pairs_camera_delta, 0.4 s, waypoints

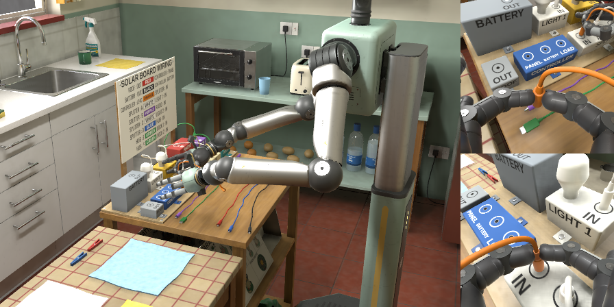R -206 75 2135, -78 55 -30, -50 -27 82, 2, tips 0 -11 127, 23 87 141, 0 9 129, -23 84 143. L -163 105 1895, -50 20 84, 81 -22 54, 6, tips 0 14 129, 23 -78 145, 0 -10 131, -23 -78 145. Base. Camera 947, 1 -93 -37

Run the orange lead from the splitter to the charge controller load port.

R: position x=+3 y=+7 z=+3 rotation rx=+0.1 ry=-0.1 rz=-0.5 grip=-2 thumb thumb_x=+0 thumb_y=+7 thumb_z=-4 index index_x=+0 index_y=-4 index_z=+2 middle middle_x=+0 middle_y=-13 middle_z=-7 ring ring_x=+0 ring_y=+4 ring_z=-3 | L: position x=+0 y=+0 z=+0 grip=-6 thumb thumb_x=+0 thumb_y=-6 thumb_z=-3 index index_x=+0 index_y=+0 index_z=+0 middle middle_x=+0 middle_y=+9 middle_z=-5 ring ring_x=+0 ring_y=+0 ring_z=+0 | base forward=+0 left=+0 turn_left=+0.0
